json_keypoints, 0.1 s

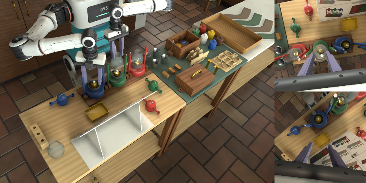R 429 -260 227, 0 0 -100, 71 71 0, 62. L 325 -30 216, 13 0 -99, -2 -100 0, 46. Base. Camera 1107 -633 1059, -45 47 -76, 63 77 10
{"right": {"points": [428.5, -260.1, 346.7, 399.9, -288.6, 226.6, 457.7, -231.0, 226.9]}, "left": {"points": [309.7, -29.7, 334.9, 324.2, -62.9, 215.9, 325.4, 2.8, 215.9]}, "base": [0.0, 0.0, 0.000]}

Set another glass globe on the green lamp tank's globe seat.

{"right": {"points": [428.4, -260.2, 346.7, 399.9, -288.6, 226.5, 457.6, -231.1, 226.8]}, "left": {"points": [310.3, -30.6, 328.4, 324.8, -62.6, 209.4, 325.9, 0.8, 209.4]}, "base": [-0.2, 0.0, 0.000]}
